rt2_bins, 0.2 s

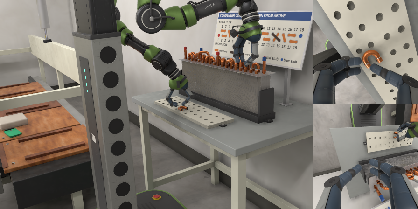R 341 -323 285, 0 31 -95, 0 95 31, 18, tips 0 -18 145, 12 17 146, -12 17 147. L 258 24 35, 0 0 -100, 84 -55 0, 18, tips 0 18 129, 12 -17 130, -12 -17 130. Base. Camera -520 -1291 522, 43 86 -29, 88 -46 -7

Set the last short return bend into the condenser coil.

0 128 128 128 128 128 128 219 128 128 128 128 128 128 128 128 128 128 128 122 128 128 128 219 128 128 128 128 128 128 128 128 128 128 128 128
